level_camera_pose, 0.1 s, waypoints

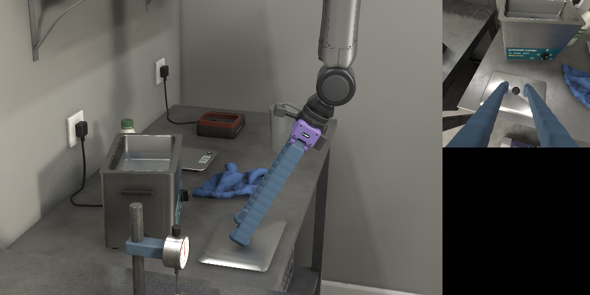R 62 751 1476, -47 88 7, 14 0 99, 62. Camera 794, 0 35 94, 100 -1 0
R516688619453588507514500599062

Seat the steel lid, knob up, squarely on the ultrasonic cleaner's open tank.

R516687619454589506514500599024
